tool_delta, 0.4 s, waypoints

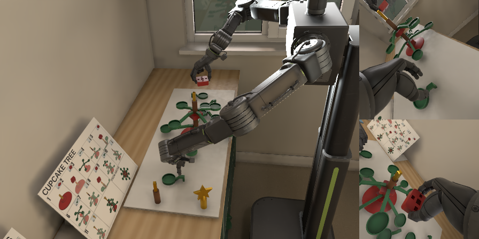R 48 718 1338, 1 100 0, -100 1 -9, 46, tips 13 10 105, 20 68 105, 5 69 105, -8 35 47, -18 35 43. L -67 906 957, 0 100 0, -16 0 -99, 36, tips 13 -15 104, 20 -63 105, 5 -64 105, -8 -33 55, -18 -33 50. Base. Camera 991, -4 57 82, 100 8 0

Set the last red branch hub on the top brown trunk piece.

R577545464500500532485t501517498i499491499m500493498r500500500l500500500 L500502515499499500501t500500500i500500500m500500500r500500500l501500499 B500500500
